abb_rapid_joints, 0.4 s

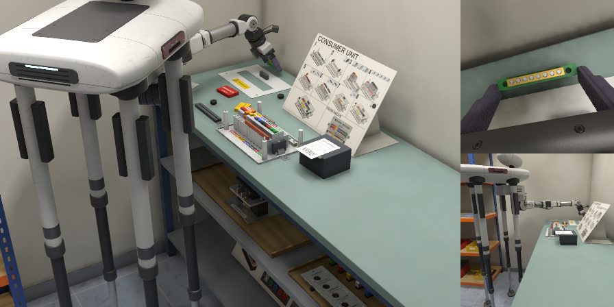R joints -15 86 84 46 90 63 14, 1006 -167 40, 37 -34 -87, -68 -73 0, 99. Torso joints 613. Base. Camera -1425 -893 1077, 81 31 -50, 34 -94 -3
MoveAbsJ [-15.1,86.4,83.5,45.8,90.3,62.9,14.2], vmax, fine, tool0;
g_MoveTo 98.8;
Set_torso [613.3];
Set_base [0.0,0.0,0.0];

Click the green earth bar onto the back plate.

MoveAbsJ [-24.1,88.2,84.0,66.4,90.5,65.8,7.5], vmax, fine, tool0;
g_MoveTo 90.0;
Set_base [-0.1,-0.1,0.0];
